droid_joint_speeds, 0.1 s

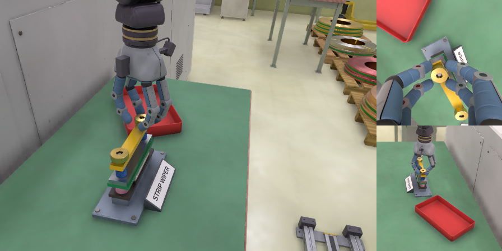R joints 34 27 106 1 47 170, 746 -295 125, 1 0 -100, -91 41 -1, 21, tips 18 -18 146, 18 19 147, -18 18 146, -18 -19 147. Torso joints 340. Base. Camera 578 185 433, 12 -83 -54, -98 -19 6

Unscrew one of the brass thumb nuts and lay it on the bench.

[0.00, 0.00, 0.00, 0.00, 0.00, -0.25, 0.84, 0.000, 0.010, -0.001, 0.000, -0.014, -0.003, 0.000, 0.000, 0.000, 0.000, 0.013, 0.001, 0.000, 0.000, 0.000, 0.00]
